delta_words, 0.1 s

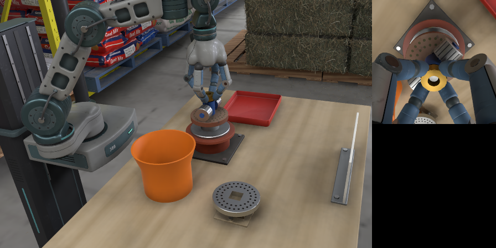R 27 433 945, 0 100 0, 88 0 -47, 25, tips 0 -23 156, 22 0 157, 0 22 157, -22 0 157. Base. Camera 605, -4 48 87, 100 8 0

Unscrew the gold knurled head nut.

R left 1 up 1 ccw 31 close 15t500527484i459500470m500461471r540500471 B500500500
